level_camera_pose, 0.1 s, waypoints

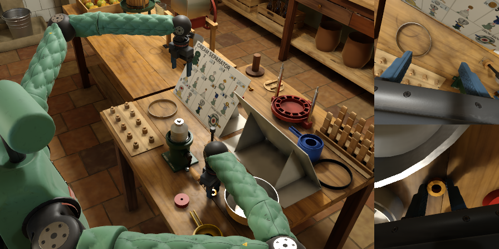R 100 1097 888, 0 100 0, -68 0 -73, 34. L -25 861 1389, 0 100 0, 70 0 -71, 84. Base. Camera 1112, 0 65 76, 100 0 0
R525774472500600500432500427034 L494715597500600500570500429084 B500500500

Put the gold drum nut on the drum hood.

R525774472500600500432500427000 L494715597500600500571500429084
